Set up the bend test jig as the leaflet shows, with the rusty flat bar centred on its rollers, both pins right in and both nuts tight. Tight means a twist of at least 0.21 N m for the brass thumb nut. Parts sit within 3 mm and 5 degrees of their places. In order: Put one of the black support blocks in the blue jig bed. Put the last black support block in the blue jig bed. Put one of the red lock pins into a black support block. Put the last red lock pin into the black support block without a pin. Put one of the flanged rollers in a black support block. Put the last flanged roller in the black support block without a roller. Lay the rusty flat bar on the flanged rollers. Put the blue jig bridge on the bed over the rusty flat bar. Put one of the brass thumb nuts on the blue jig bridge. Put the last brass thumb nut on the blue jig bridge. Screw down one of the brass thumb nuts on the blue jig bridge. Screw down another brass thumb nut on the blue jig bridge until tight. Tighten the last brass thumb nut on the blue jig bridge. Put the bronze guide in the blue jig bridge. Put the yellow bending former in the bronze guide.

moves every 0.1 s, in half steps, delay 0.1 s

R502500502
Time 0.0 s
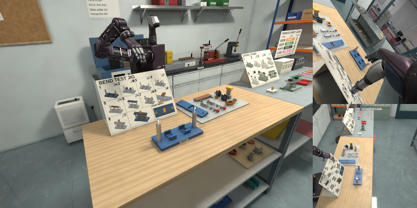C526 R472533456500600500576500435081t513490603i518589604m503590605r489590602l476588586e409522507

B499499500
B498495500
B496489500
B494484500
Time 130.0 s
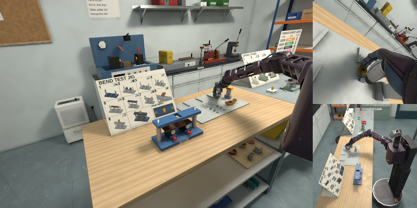C526 R604614502500600499486501599026t513519604i520557606m505558605r492534556l482533550e648543432

Rt500499500i500498500m500495500
Rt499500500i500498499m500499500
Rt500506499i500496499m500499499r500500499l500500499
Rt501509499m500499499r500500497l501500498
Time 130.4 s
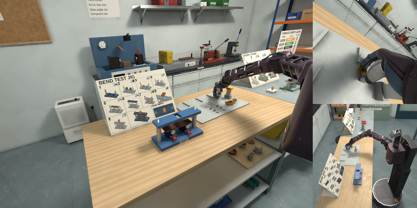C526 R603614502500600499486501599024t512518605i520555605m505555606r492534556l482533550e648543432

Rt501507499
Rm500498499l501500498
R498496498i499496499m500497499r500500498l500500498
R495480495t501506499r500500498l500500498
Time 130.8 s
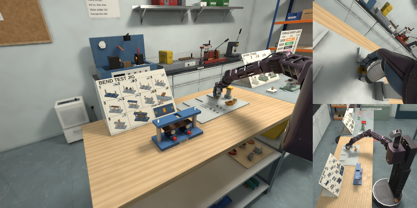C526 R604614502500600499486501599022t513520605i521555606m505555605r492534553l483533548e648543432

R489464486r500500498
R473452467502496500500r500501498l500501499
R457452448502494500500l500501499
R439454431500490500500l500501499
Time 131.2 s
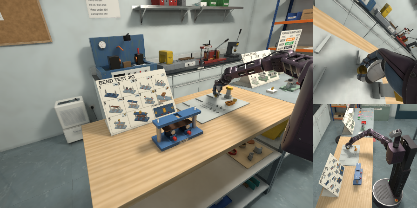C526 R600607499500600500484500599022t513520605i520555606m505555605r492534551l482533546e651539431

R429458421498486500500t501508498r500501499l500501499
R422462416498484500500i499495498l500501499
R421464412500482500500r500501499
R421468412500482500500r500500499l500500499
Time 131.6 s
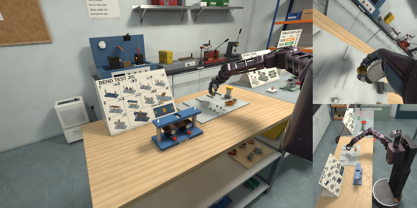C526 R586599484500600500476500597022t513520604i520555605m505555605r492535549l482535545e650537431

R421470412500484500500i499495499e469480506
R421472412498484500500
R418472410498484500500
R420474410498484500500
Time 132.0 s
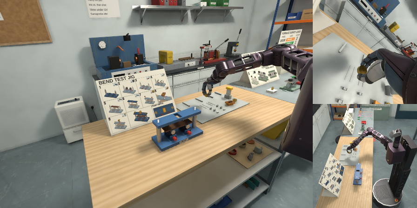C526 R570594467500600500465500594022t513520604i520555605m505555605r492535549l482534544e643533433

R420474410500484500500
R420474410500482500500e435474503
R418472410500482500500
R420472410500484500500
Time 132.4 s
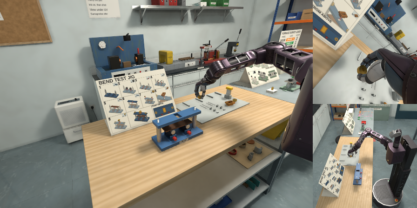C526 R555589450500600500454500589022t513520604i520555606m505555605r492535549l482534544e630529433

R420474410498484500500e418462488
R421474412498484500500e417456482
R421472412500484500500e413452475
R420472410500484500500e414456469
